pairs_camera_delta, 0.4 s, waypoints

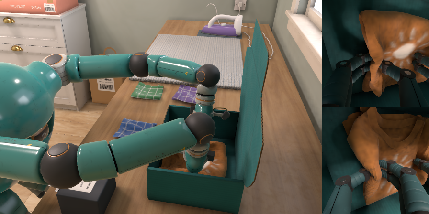R 95 195 817, 3 63 78, 19 -77 61, 3, tips 0 -8 142, 12 12 145, -12 13 145. L 124 129 923, -9 96 27, -18 25 -95, 2, tips 0 9 143, 12 -10 145, -12 -10 144. Base. Camera 1382, 0 -85 -53

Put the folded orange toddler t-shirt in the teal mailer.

R: position x=+3 y=+1 z=-1 rotation rx=-0.2 ry=+0.8 rz=-1.4 grip=-3 thumb thumb_x=+0 thumb_y=+22 thumb_z=-14 index index_x=+0 index_y=-21 index_z=-10 middle middle_x=+0 middle_y=-21 middle_z=-10 | L: position x=+3 y=+0 z=+0 rotation rx=-0.1 ry=+0.8 rz=-1.2 grip=-2 thumb thumb_x=+0 thumb_y=-24 thumb_z=-15 index index_x=+0 index_y=+18 index_z=-9 middle middle_x=+0 middle_y=+16 middle_z=-8 | base forward=+0 left=+0 turn_left=+0.0
